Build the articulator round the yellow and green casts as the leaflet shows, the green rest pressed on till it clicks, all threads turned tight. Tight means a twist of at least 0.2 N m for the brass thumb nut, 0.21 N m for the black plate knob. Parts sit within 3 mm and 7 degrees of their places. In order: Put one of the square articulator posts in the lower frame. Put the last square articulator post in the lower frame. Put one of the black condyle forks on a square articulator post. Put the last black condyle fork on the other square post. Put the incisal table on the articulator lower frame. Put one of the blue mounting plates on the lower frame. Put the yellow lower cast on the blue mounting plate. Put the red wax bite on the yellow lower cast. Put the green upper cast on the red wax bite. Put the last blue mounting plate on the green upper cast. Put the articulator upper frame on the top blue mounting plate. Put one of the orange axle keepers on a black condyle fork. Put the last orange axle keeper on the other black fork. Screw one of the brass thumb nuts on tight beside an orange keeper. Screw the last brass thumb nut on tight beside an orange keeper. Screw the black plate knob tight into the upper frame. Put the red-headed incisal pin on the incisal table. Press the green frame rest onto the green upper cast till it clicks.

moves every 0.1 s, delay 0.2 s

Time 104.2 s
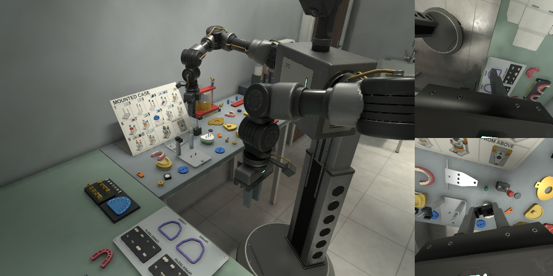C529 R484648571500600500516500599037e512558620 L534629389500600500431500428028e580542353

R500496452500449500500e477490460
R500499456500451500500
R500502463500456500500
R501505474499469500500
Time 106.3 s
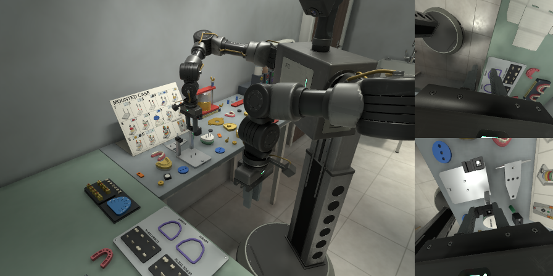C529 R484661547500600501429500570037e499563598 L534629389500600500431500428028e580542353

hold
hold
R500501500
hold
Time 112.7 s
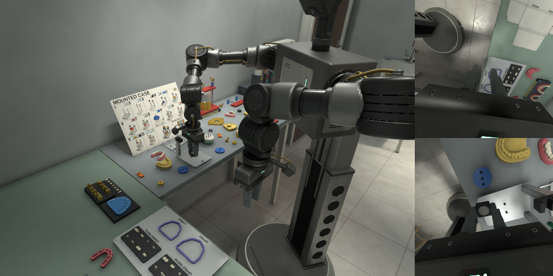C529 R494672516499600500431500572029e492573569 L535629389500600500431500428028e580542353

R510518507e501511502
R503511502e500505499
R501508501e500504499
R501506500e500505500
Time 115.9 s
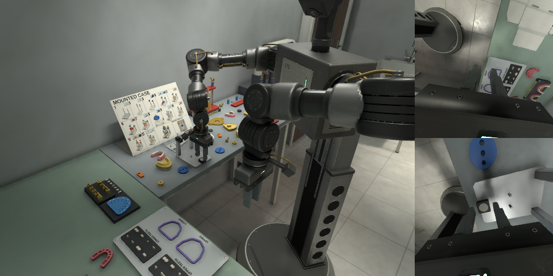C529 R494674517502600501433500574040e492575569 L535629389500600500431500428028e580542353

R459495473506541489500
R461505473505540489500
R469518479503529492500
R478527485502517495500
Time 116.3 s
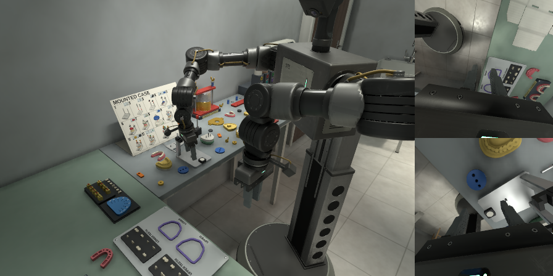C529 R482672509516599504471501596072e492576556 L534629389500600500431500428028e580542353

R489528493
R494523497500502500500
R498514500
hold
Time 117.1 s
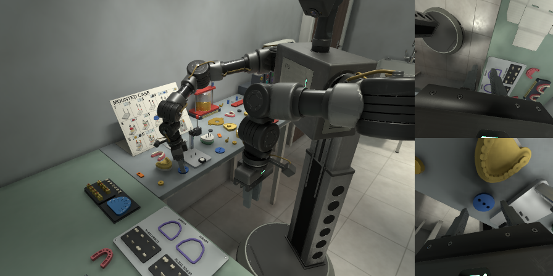C529 R476683505521598503486500599072e494585545 L534629389500600500431500428028e580542353

R500506501
R500512501
R500515501500499500500
R500512500
R500507500
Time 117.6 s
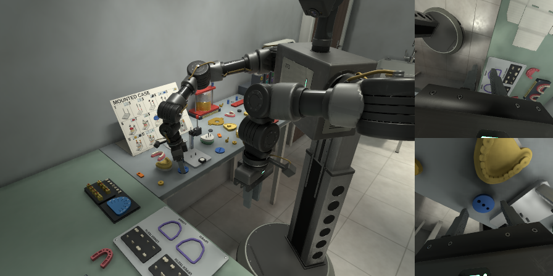C529 R476685505521598503485500599072e495587544 L534629389500600500431500428028e580542353

hold
hold
R500500501500500500460
R500500501500500500460
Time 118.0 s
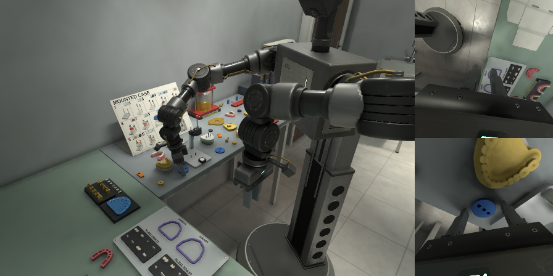C529 R476688505521598503485500599072e495589544 L534629389500600500431500428028e580542353

R500500500500500500460
hold
R500500500500500500460
R500500500500500500490
R500500500500500500490
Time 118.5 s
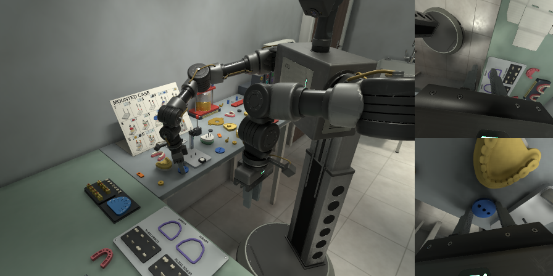C529 R476688505521598503485500599051e495589544 L534629389500600500431500428028e580542353

R500500500500500500490
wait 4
R500492501
R500483501
R500468500
R501458500
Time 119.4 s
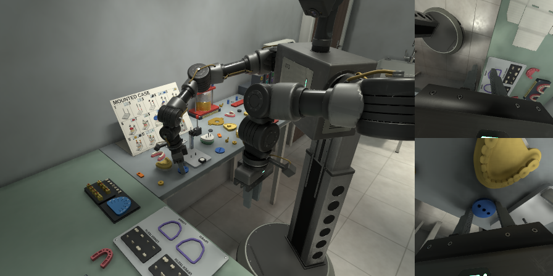C529 R475685505521598503485500599051e494587545 L534629389500600500431500428028e580542353

R501449500e494461510
R502448503501500500500e495454510
R506450514501498500500e497454520
R512456527501496500500e498455534
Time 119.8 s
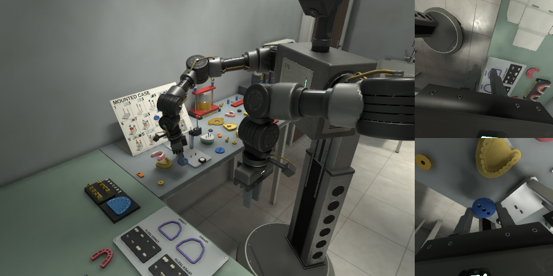C529 R476670505520598503485500599051e492573549 L534629389500600500431500428028e580542353

R518467544500494500500e500463549
R523482554500493499500e502476557
R523500553500493499500e503492552
R518516541500494499500
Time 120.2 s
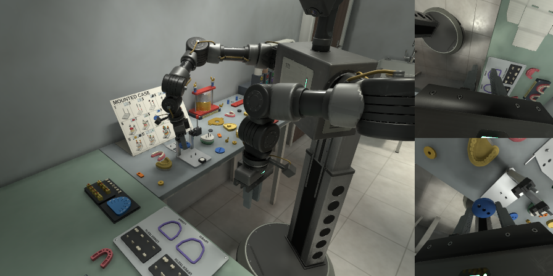C529 R480655516519598505479499598051e492559565 L535629388500600500431500428028e580542353

R510530524500496500500
R504537510
R501541502
R500540500
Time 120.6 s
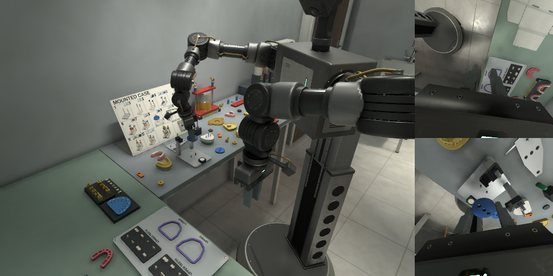C529 R486664530519598506473500596051e493564575 L534629389500600500431500428028e580542353

R500529501
R500518501
R500509500
R500507500
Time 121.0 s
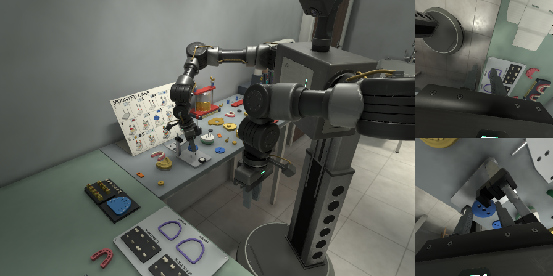C529 R486675530519598506472500596051e492572573 L534629389500600500431500428028e580542353

R500505500
hold
hold
hold
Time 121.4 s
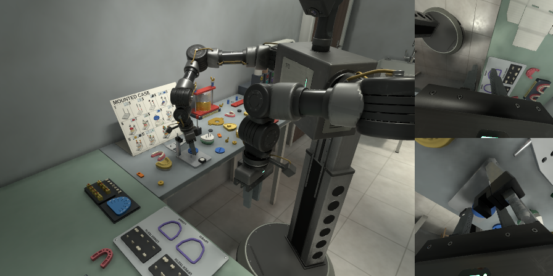C529 R486678530519598506473500596051e492574573 L534629389500600500431500428028e580542353

hold
R500503499500498500500
R500506499500496500500
R500510499
R500512500
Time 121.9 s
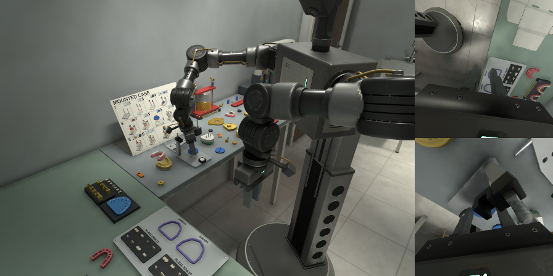C529 R486679530519598506470500595051e492575572 L534629389500600500431500428028e580542353

R500515500
R500514501
R500512500
R500506500
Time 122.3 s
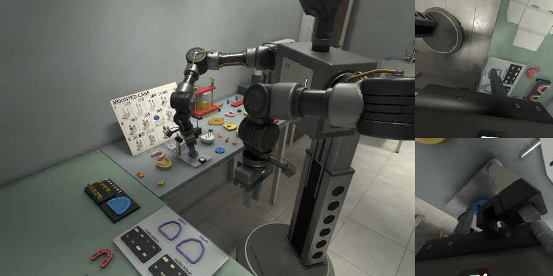C529 R486683530519598506470500595051e492578571 L535628389500600500431500428028e580542353

hold
hold
R500501500500499500511
hold
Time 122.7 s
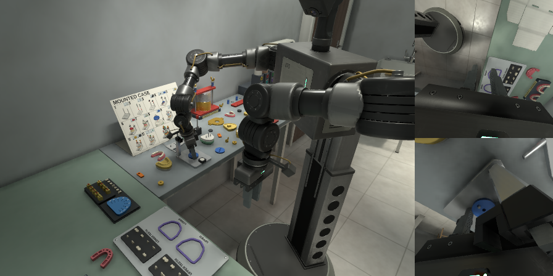C529 R487684530519598506469500595051e492579571 L535629389500600500431500428028e580542353

hold
hold
hold
hold
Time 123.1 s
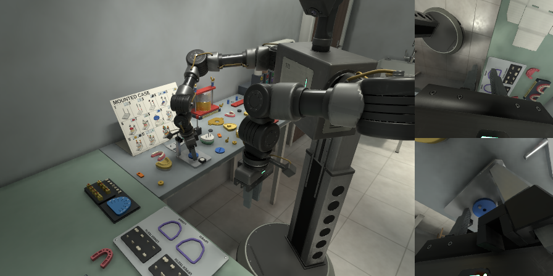C529 R487685530519598506469500595061e492579571 L535629389500600500431500428028e580542353

R499494501
R499485501
R499469500
R500458499500501500500
R497451493500503500500
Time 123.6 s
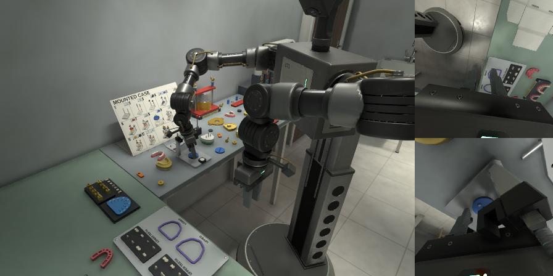C529 R486680530519598506469500595062e492575572 L534629389500600500431500428028e580542353

R493449486500507501531
R485450473500519503500
R477453462499531506500
R467465458500539507500
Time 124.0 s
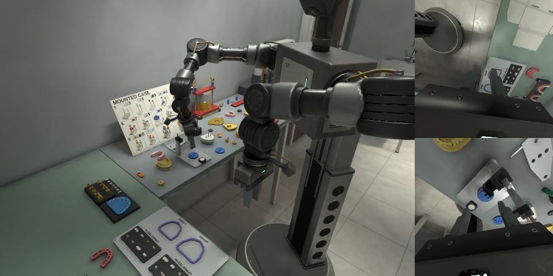C529 R484661525518598504479500598067e492564573 L535629389500600500431500428028e580542353

R459480464501542508500e499491472
R450502478502543508500e499500469
R445521492502543508500e499513472
R449536503503539507500e499530475
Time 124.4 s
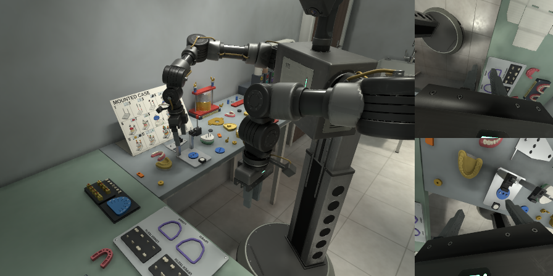C529 R469652512508600498531499595093e492560563 L535628389500600500431500428028e580542353

R457541507503532506500
R471543508502520504500
R483541506501509502500
R492533503
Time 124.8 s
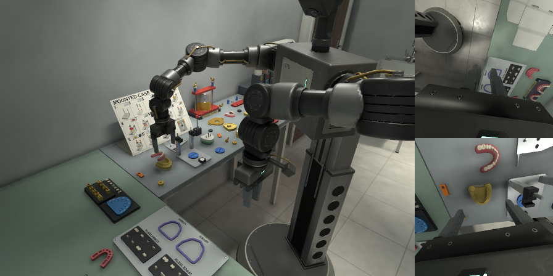C529 R453666513501600500568500573093e492572554 L534629389500600500431500428028e580542353

R497524501
R499513500
hold
hold
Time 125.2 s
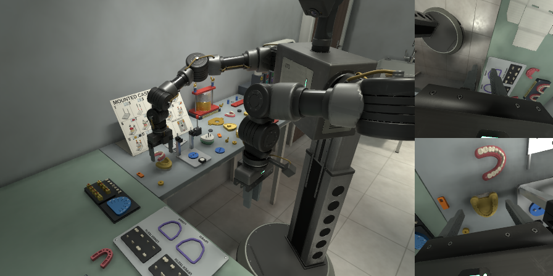C529 R451676513500600500570500572093e493579550 L534629389500600500431500428028e580542353

R500500501
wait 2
R501503500
R502506500500501500500
R502514500
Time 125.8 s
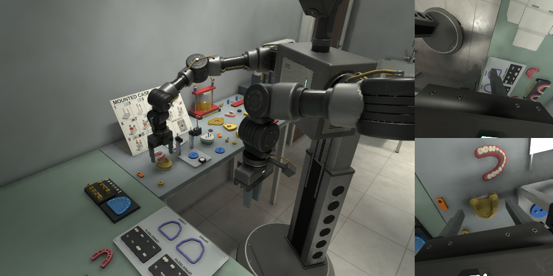C529 R451676514500600500570500572093e493580550 L534629389500600500431500428028e580542353

R501519500
R501522501
R500518500
R500511500
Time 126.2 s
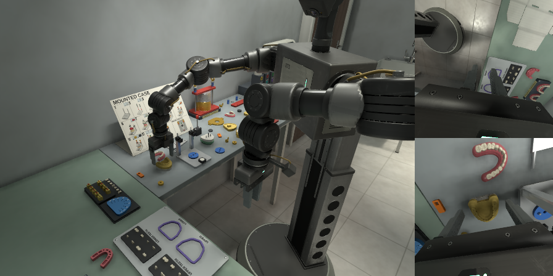C529 R451681514500600500570500571093e493584549 L534629389500600500431500428028e580542353

hold
R500501500
R501500500500500500460
R500500500500500500460
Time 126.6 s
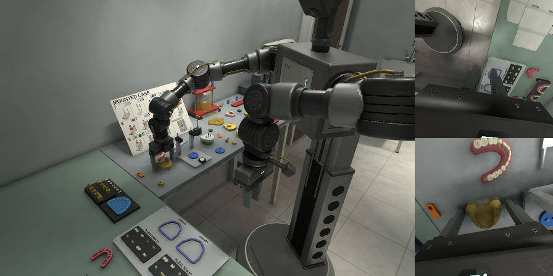C529 R451685514500600500570500571093e494586547 L534629389500600500431500428028e580542353

R500500500500500500460
R500500500500500500460
R500500500500500500460
R500500500500500500490
R500500500500500500490
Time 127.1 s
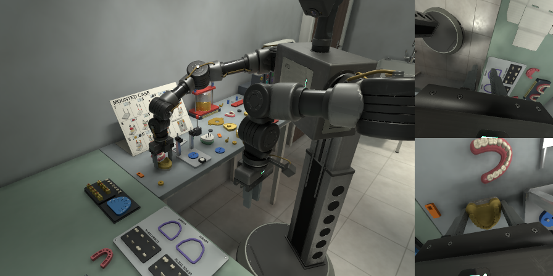C529 R451685514500600500570500571072e494587547 L534629389500600500431500428028e580542353

R500500500500500500490
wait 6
R500493501
R501484500
R502470499
R506460497
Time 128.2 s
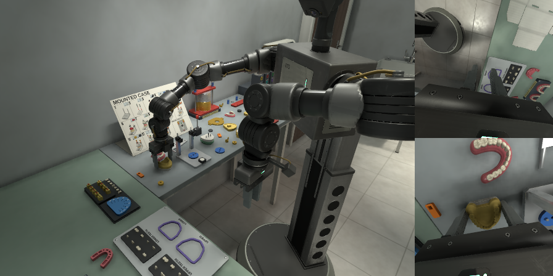C529 R451683514500600500570500571072e494585548 L534629389500600500431500428028e580542353

R519460491
R534466484
R550480476
R558491477
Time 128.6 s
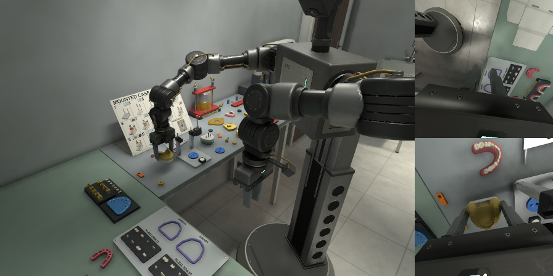C529 R460668510499600500570500571072e492575554 L534629389500600500431500428028e580542353

R560499496501500500500
R554500521e499500534
R538500547e501497551
R523502560e505497560
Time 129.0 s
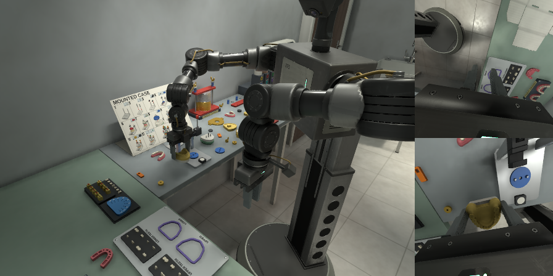C529 R478667508498600501570500571072e492574562 L534629388500600500431500428028e580542353

R512510559
R507517546
R504518527
R501512511
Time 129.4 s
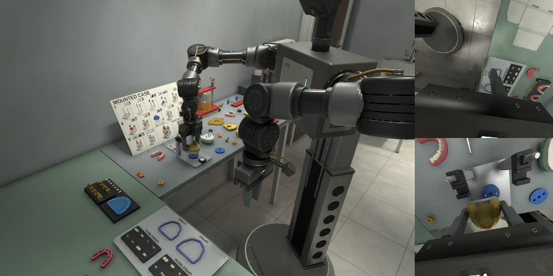C529 R485671530499600501570500571072e494575582 L534628389500600500431500428028e580542353

R500508503
R500507501
hold
R500503500
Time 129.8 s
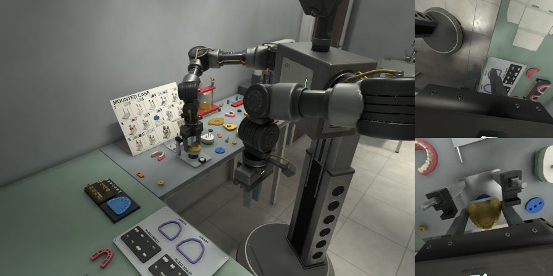C529 R485674532499600501570500571072e494578584 L534629388500600500431500428028e580542353

hold
hold
hold
hold
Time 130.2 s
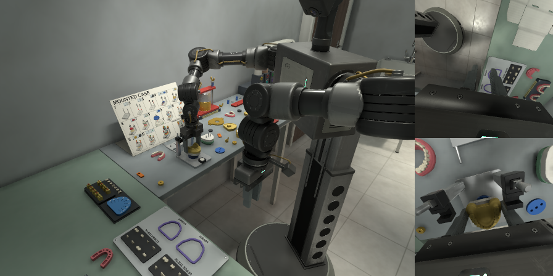C529 R485675532499600501570500571072e494578584 L534629389500600500431500428028e580542353

hold
R499501502
R497502503
R496503504
R496503504
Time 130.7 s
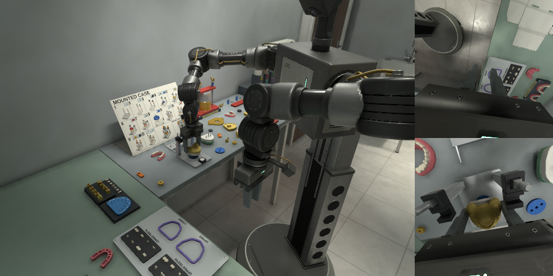C529 R485676532499600501570500571072e494579584 L534629389500600500431500428028e580542353

R498504503
R499505502
R500508500
R500510500
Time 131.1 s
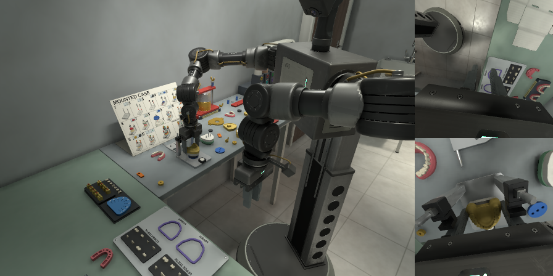C529 R484677533499600501570500571072e495580585 L534629389500600500431500428028e580542353

hold
R500503500
hold
hold
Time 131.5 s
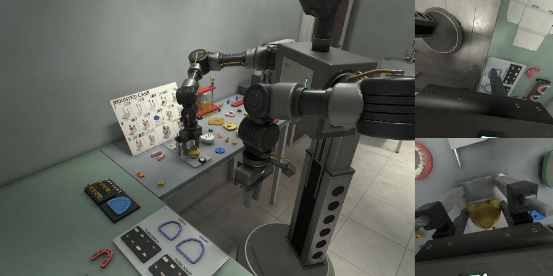C529 R484680533499600501570500571071e495581584 L535629389500600500431500428028e580542353

R500501500
R500501500500499500511
hold
hold
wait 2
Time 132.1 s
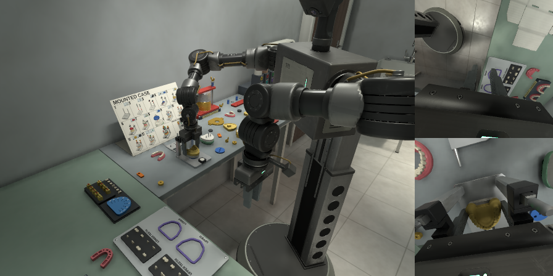C529 R484680533499600501570500572082e495581584 L534629389500600500431500428028e580542353

hold
R501490500
R500480500
R500464500
R499453500e500466506 Le500500500
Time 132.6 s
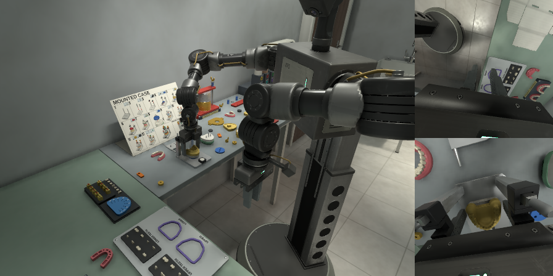C529 R484677533499600501570500572082e495579585 L534629389500600500431500428028e580542353

R495444498e500454503
R489442497e501448496
R480445494e503444491
R473452492e503454486
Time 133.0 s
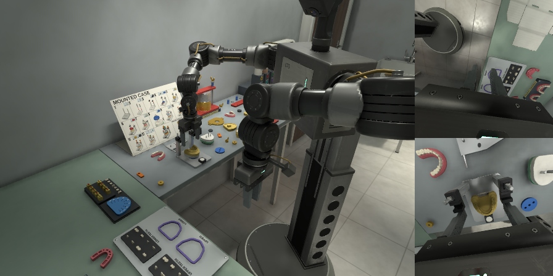C529 R482658533499600501570500572082e495564586 L534629389500600500431500428028e580542353

R473469492e502471487
R480487495e499492489
R490500498e499500496
hold
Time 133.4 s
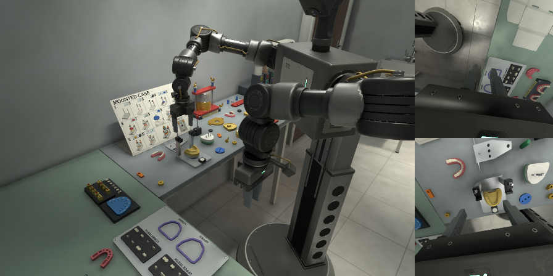C529 R473645530499600501570500572082e495552581 L535629389500600500431500428028e580542353

hold
hold
hold
hold
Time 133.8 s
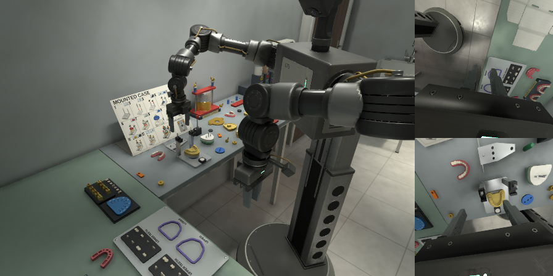C529 R472645530499600501570500572082e495552580 L534629389500600500431500428028e580542353

B499500500
B490500500
B476500500
B464500499
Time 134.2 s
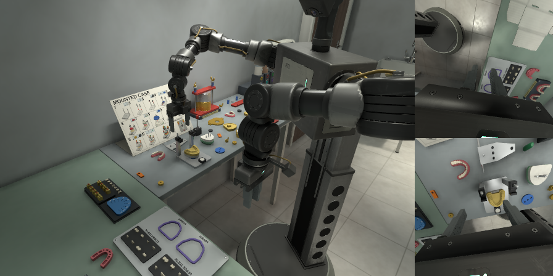C529 R472645530500600501570500572082e496552581 L535629389500600500431500428028e581542353

B462500499
B471500499
B487500499
B499500492
